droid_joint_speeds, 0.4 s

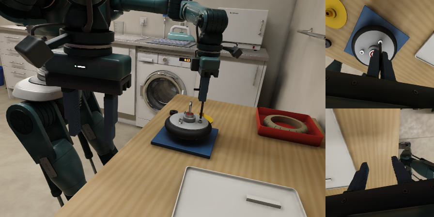R joints 47 97 -53 121 92 -84 115, 316 -431 193, -1 -1 -100, -100 0 1, 49. L joints 87 -2 -96 67 -91 83 -101, 484 -73 151, 0 0 -100, 18 -98 0, 5. Torso joints 438. Base. Camera 477 -728 371, -15 91 -38, 98 19 6

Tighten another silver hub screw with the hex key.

[0.00, 0.00, 0.00, 0.00, 0.00, 0.00, 0.00, 0.56, 0.09, 0.01, 0.07, 0.02, 0.07, 0.09, 1.53, 1.00, 0.000, 0.000, 0.000, 0.000]
